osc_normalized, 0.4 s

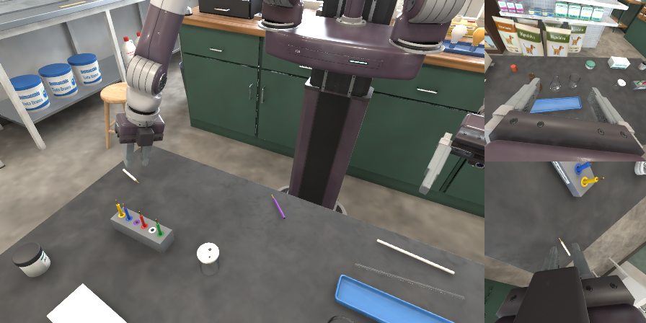R 584 -339 92, 18 -25 -95, 83 -48 28, 29. L 560 293 249, 85 -17 -50, -22 -98 -4, 94. Camera 941 133 542, -68 -34 -65, -46 89 1

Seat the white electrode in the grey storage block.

[-0.022, -0.165, -0.118, -0.258, 0.279, 0.254, 0.29, 0.000, 0.000, 0.000, 0.000, 0.000, 0.000, -1.00]
